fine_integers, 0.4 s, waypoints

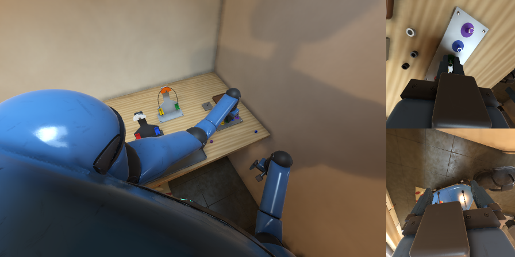R 490 -148 772, 5 1 -100, -17 -99 -2, 94. L 696 150 834, 13 -4 -99, -28 -96 0, 15. Camera 91 38 1545, 49 30 -82, 53 -85 0
48959,-14817,77199,-31180,2683,-835,9400,69581,15003,83402,30852,-4348,2171,1479

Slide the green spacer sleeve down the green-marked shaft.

48972,-14819,77191,-31179,2683,-833,9400,69602,15005,82719,30850,-4348,2192,2979
